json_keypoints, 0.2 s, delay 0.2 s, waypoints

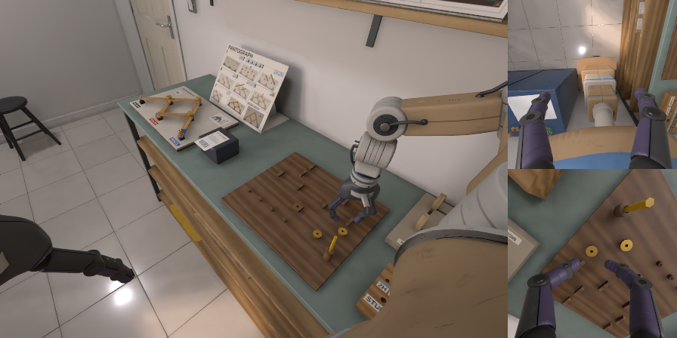R 232 -520 84, 0 0 -100, 72 69 0, 37, tips 0 -27 146, 0 27 147. L 283 48 350, -1 0 -100, 0 -100 0, 126, tips 0 75 146, 0 -74 147. Base. Head -40 42. Camera 79 -57 642, 57 -48 -67, -64 -77 0
{"right": {"points": [232.9, -519.8, 204.0, 211.8, -539.2, 84.0, 252.8, -499.9, 83.9], "thumb": [0.0, -26.9, 145.7], "index": [0.0, 26.5, 146.7]}, "left": {"points": [284.4, 47.6, 469.8, 283.6, -25.1, 349.6, 283.3, 121.0, 350.1], "thumb": [0.0, 74.5, 146.0], "index": [0.0, -74.0, 146.6]}, "base": [0.0, 0.0, 0.000], "head": [-0.700, 0.735]}

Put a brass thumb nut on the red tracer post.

{"right": {"points": [230.7, -520.6, 172.6, 210.5, -540.0, 52.5, 251.5, -500.7, 52.7], "thumb": [0.0, -27.2, 145.7], "index": [0.0, 27.3, 146.7]}, "left": {"points": [283.7, 48.0, 469.8, 283.5, -25.0, 349.7, 283.4, 121.1, 349.8]}, "base": [-0.4, 0.1, 0.000], "head": [-0.685, 0.737]}
